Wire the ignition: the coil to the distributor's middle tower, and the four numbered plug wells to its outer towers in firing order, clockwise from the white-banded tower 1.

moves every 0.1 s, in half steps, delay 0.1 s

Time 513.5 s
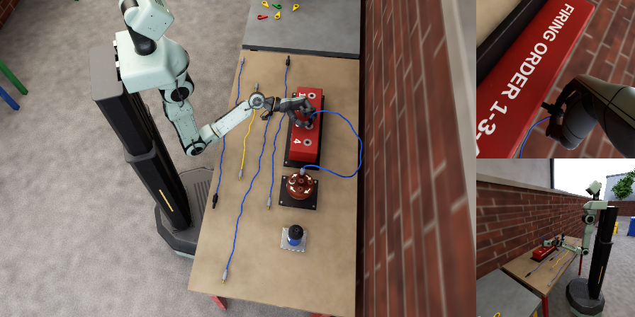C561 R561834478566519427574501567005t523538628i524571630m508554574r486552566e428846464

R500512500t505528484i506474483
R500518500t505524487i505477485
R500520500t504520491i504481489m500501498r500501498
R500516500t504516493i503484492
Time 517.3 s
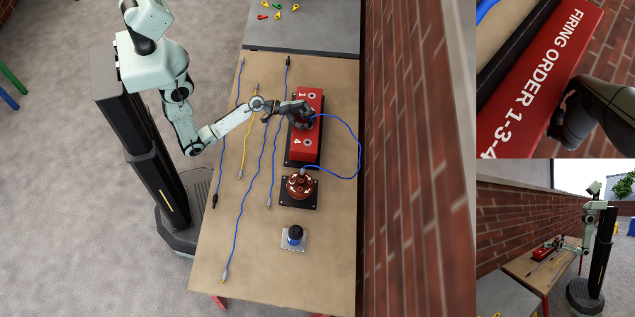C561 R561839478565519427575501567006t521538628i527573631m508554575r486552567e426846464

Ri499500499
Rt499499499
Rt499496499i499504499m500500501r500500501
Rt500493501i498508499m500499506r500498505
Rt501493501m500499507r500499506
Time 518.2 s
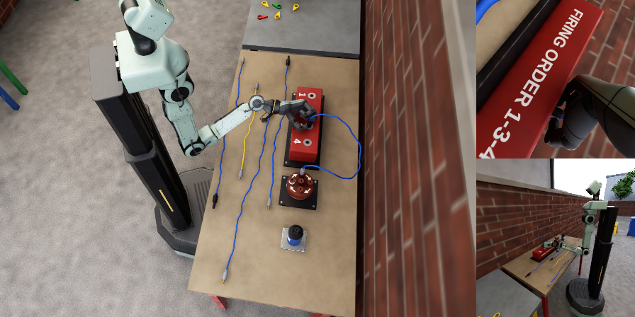C561 R560839478565519427575501567018t521531629i523581630m508554584r486550575e427846464

R461474510505508505500
R444464504510516511500
R426454505512520512500m500500501
R416450508512520514500
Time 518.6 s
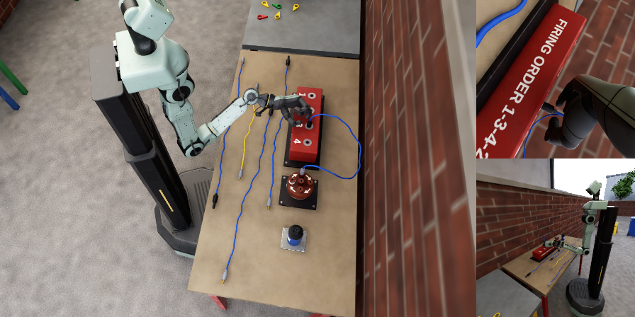C561 R552834481560524424578502562015t522532629i523580631m507552589r486548580e426846463

R412452509514522514500
R412454517516522516500
R416458531516520516500
R431468551518520513500
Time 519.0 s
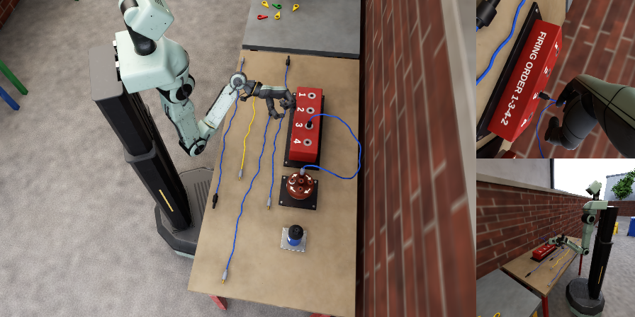C561 R532824483546538420586504551015t522533629i523580631m508552590r486548580e429846465

R456482573520518509500
R480492586523516507500
R497500587529518502500
R507504586532518499500
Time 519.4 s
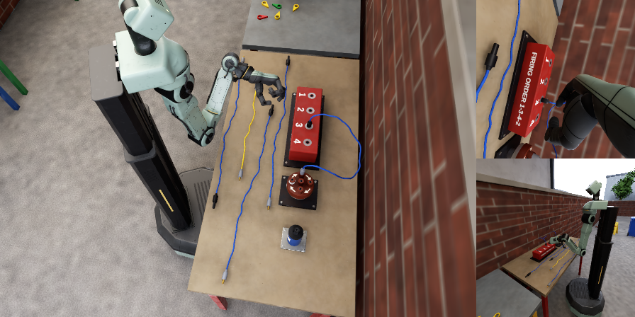C561 R521820495535551421591504542015t522533629i523580631m508552590r486548580e439844478

R513506585534516497500
R517508588534516495500
R519512590534514495500
R521514590534512495500
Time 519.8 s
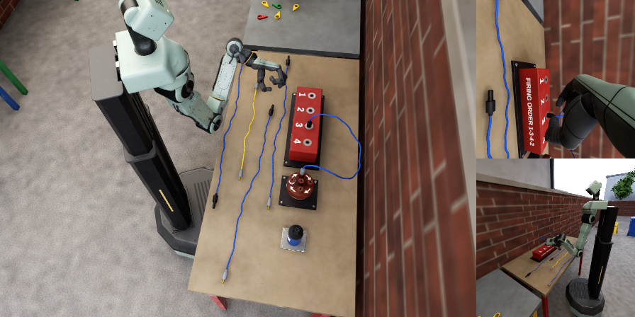C561 R523822517525570433596493528015t522533629i523580631m508552590r486548580e446840492

R522516592533512493500
R524518592535512493500
R524520592536510495500
R524522592536508495500
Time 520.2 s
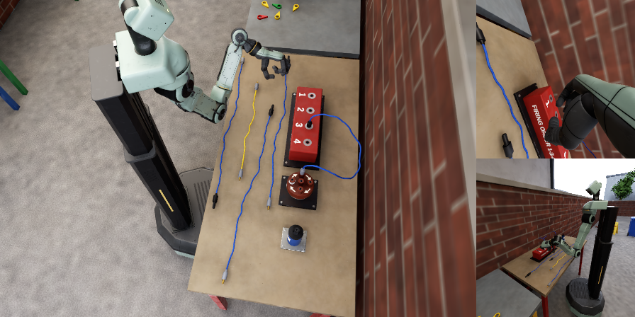C561 R528826538522584450597483515015t522533629i523580631m508552590r486548580e451836502

R524524592536506495500
R523526588538506494500
R521528586538508496500
R519532584536508499500
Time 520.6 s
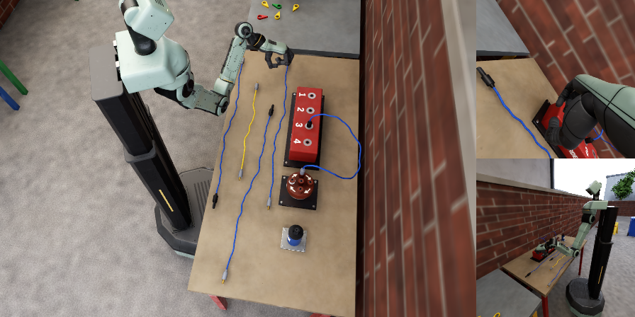C561 R532831557523592469597478504015t522533629i523580631m508552590r486548580e454832509

R516536581536506501500
R513542573537506505500
R512546565537506507500
R510550553536508509500
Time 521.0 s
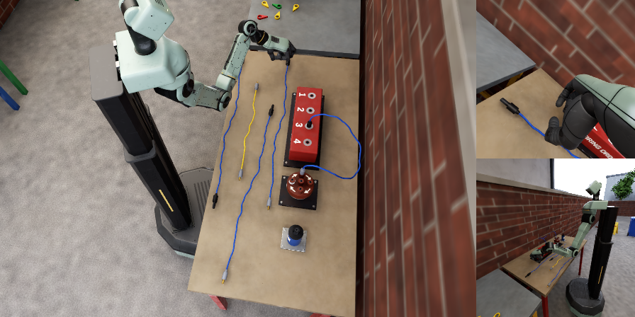C561 R536840578520598496597479490015t522533629i523580631m508552590r486548580e456829513

R510554541534510511500
R516556526530510514500
R524552513524508513500
R531540502516506510500
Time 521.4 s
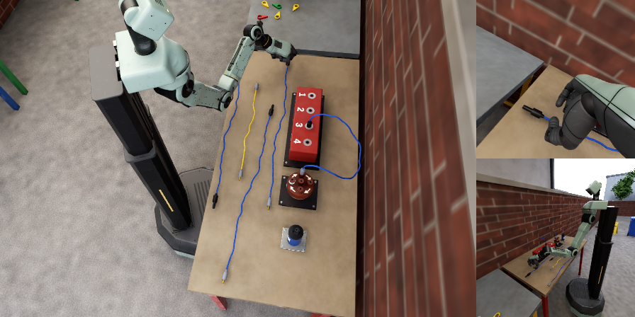C561 R538851589512598518597492479015t522533629i523580631m508552590r486548580e458829512

R532526495
R523512495
R512506496
hold
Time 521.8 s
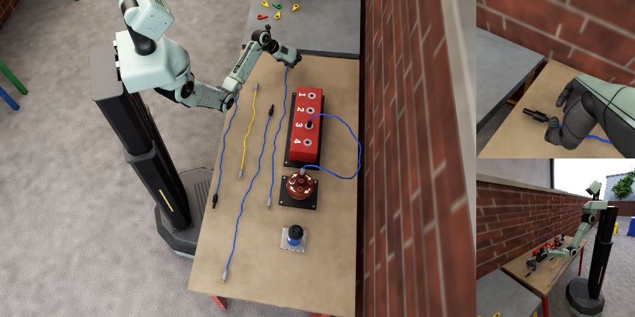C561 R544858589508597525597498476015t522533629i523580631m508552590r486548580e461829511

hold
hold
R502514516500494500500
R504530530500488500500
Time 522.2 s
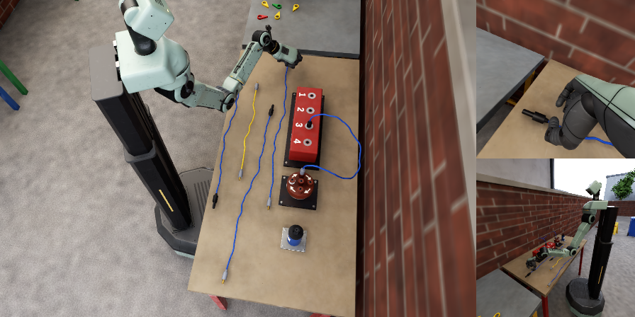C561 R545858589509596525597497477015t522533629i523580631m508552590r486548580e461829510

R505542532500488500500
R504548526500492500500
R502538514500496500500
R499524506
